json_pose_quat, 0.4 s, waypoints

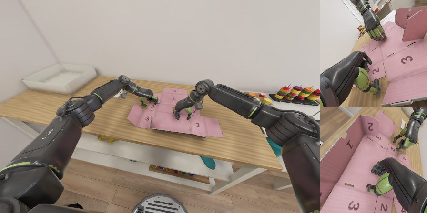R 527 -64 23, -4 -20 -98, 17 96 -20, 41, tips 15 19 124, 21 74 126, 4 75 126, -12 76 122, -28 78 109. L 612 144 18, 3 -26 -97, -11 96 -26, 34, tips 15 -13 110, 15 -80 110, 6 -44 74, -10 -40 66, -21 -39 59. Base. Head 8 43. Camera 102 11 496, 72 10 -68, 14 -99 0
{"right": {"position": [0.527, -0.064, 0.023], "rotation": [0.009, -0.088, -0.991, 0.100], "gripper": 0.041, "thumb": [0.015, 0.019, 0.124], "index": [0.021, 0.074, 0.126], "middle": [0.004, 0.075, 0.126], "ring": [-0.012, 0.076, 0.122], "little": [-0.028, 0.078, 0.109]}, "left": {"position": [0.612, 0.144, 0.018], "rotation": [0.006, -0.057, 0.990, -0.130], "gripper": 0.034, "thumb": [0.015, -0.013, 0.110], "index": [0.015, -0.080, 0.110], "middle": [0.006, -0.044, 0.074], "ring": [-0.010, -0.040, 0.066], "little": [-0.021, -0.039, 0.059]}, "base": [0.000, 0.000, 0.000], "head": [0.138, 0.750]}

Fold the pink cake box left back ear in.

{"right": {"position": [0.524, -0.068, 0.005], "rotation": [0.011, -0.089, -0.989, 0.119], "gripper": 0.053, "index": [0.021, 0.097, 0.126], "middle": [0.004, 0.076, 0.126], "little": [-0.028, 0.077, 0.109]}, "left": {"position": [0.612, 0.139, 0.002], "rotation": [0.007, -0.058, 0.990, -0.129], "gripper": 0.033}, "head": [0.137, 0.750]}
